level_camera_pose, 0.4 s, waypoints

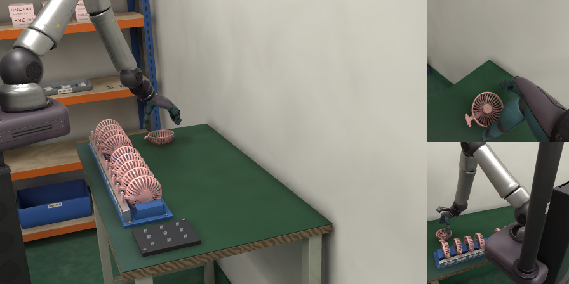R -223 551 1852, -11 97 20, 86 -1 51, 96, tips 15 -13 123, 21 106 124, 4 107 125, -13 107 122, -28 105 102. Base. Camera 1408, -2 32 95, 100 5 0
R444638713489597520586499551096t500500500i500500500m500500500r500500500l500500500 B500500500

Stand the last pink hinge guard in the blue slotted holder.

R445635708488572569599501516096t499499500r500499500l500501500
